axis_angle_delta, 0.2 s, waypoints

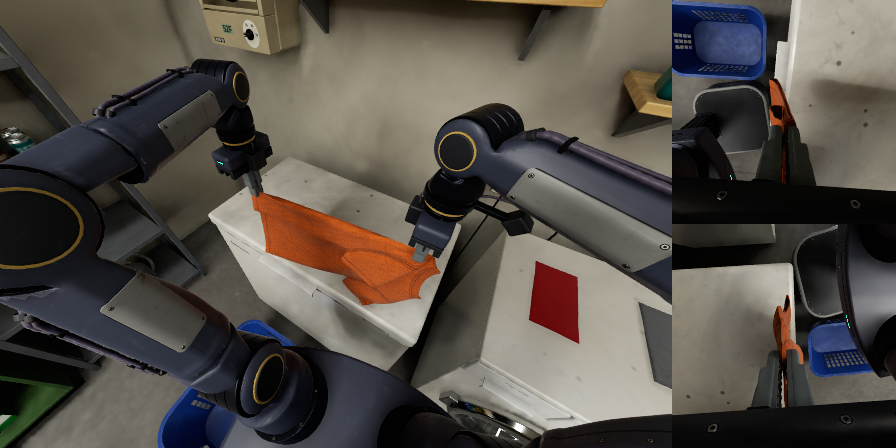R 326 -36 329, 0 1 -100, -98 20 0, 5. L 377 351 329, 0 0 -100, 98 -20 0, 3. Base. Head 20 49. Camera 45 28 686, 62 23 -75, 34 -94 0

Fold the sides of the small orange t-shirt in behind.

right position: 1.3 0.0 -1.1; rotation: -0.92 -0.29 -0.25 0.3; gripper: 0.6
left position: 1.3 -0.1 -1.0; rotation: -1.00 0.03 0.08 0.3; gripper: 0.0
base: 0.0 0.0 0.0
